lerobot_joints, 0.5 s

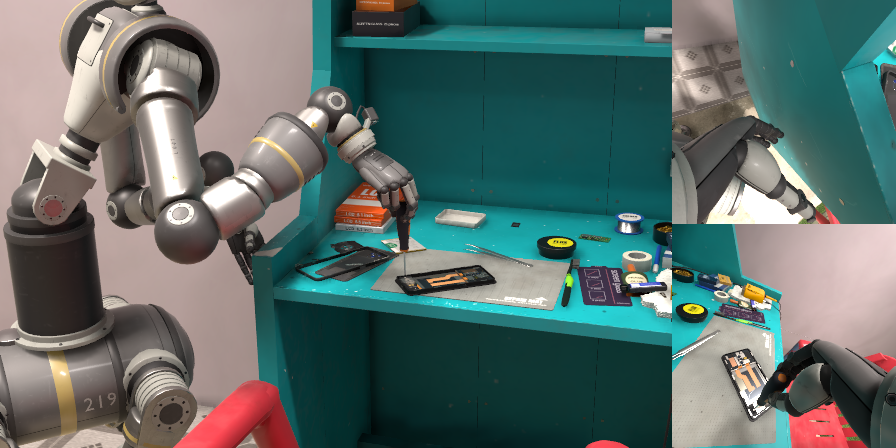R joints 9 53 40 136 31 -101 81, 511 -478 873, 23 6 -97, 34 -94 2, 14, tips 13 25 104, 21 52 106, 6 50 105, -9 37 47, -18 35 43. L joints 33 -1 -69 120 0 -86 133, 356 -233 727, -15 -90 -41, -48 -30 83, 81, tips 13 10 103, 18 -89 104, 3 -89 105, -11 -90 102, -24 -88 86. Torso joints 112. Camera -230 -1834 1407, 39 86 -34, 90 -43 -3
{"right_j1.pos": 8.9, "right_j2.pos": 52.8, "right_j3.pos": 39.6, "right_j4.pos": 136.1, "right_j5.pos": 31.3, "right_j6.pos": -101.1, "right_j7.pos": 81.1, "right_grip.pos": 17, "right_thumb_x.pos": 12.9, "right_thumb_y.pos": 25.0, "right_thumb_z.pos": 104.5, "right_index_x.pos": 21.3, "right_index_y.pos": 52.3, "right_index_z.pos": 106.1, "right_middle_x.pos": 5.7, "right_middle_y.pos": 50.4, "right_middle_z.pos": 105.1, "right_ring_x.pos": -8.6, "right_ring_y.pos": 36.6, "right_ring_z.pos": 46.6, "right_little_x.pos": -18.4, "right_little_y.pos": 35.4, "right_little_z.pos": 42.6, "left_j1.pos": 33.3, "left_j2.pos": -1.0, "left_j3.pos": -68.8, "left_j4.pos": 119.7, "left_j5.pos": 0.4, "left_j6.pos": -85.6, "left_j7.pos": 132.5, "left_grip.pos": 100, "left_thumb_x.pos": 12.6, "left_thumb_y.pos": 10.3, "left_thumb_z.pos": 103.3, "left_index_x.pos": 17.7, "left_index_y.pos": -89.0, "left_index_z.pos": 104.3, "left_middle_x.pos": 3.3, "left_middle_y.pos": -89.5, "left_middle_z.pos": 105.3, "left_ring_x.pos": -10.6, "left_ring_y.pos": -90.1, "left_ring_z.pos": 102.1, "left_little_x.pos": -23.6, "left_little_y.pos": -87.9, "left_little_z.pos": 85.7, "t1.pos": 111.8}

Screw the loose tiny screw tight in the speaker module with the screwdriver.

{"right_j1.pos": 3.4, "right_j2.pos": 49.3, "right_j3.pos": 50.9, "right_j4.pos": 132.1, "right_j5.pos": 47.3, "right_j6.pos": -85.9, "right_j7.pos": 52.0, "right_grip.pos": 0, "right_thumb_x.pos": 17.2, "right_thumb_y.pos": 36.0, "right_thumb_z.pos": 101.5, "right_index_x.pos": 18.1, "right_index_y.pos": 42.0, "right_index_z.pos": 102.4, "right_middle_x.pos": 5.7, "right_middle_y.pos": 49.8, "right_middle_z.pos": 105.0, "right_ring_x.pos": -8.7, "right_ring_y.pos": 36.8, "right_ring_z.pos": 46.3, "right_little_x.pos": -18.1, "right_little_y.pos": 35.4, "right_little_z.pos": 42.6, "left_j1.pos": 33.3, "left_j2.pos": -1.0, "left_j3.pos": -68.8, "left_j4.pos": 119.6, "left_j5.pos": 0.5, "left_j6.pos": -85.5, "left_j7.pos": 132.5, "left_grip.pos": 100, "left_thumb_x.pos": 12.6, "left_thumb_y.pos": 10.3, "left_thumb_z.pos": 103.3, "left_index_x.pos": 17.8, "left_index_y.pos": -89.0, "left_index_z.pos": 104.3, "left_middle_x.pos": 3.3, "left_middle_y.pos": -89.5, "left_middle_z.pos": 105.3, "left_ring_x.pos": -10.6, "left_ring_y.pos": -90.1, "left_ring_z.pos": 102.1, "left_little_x.pos": -23.6, "left_little_y.pos": -87.9, "left_little_z.pos": 85.7, "t1.pos": 111.7}
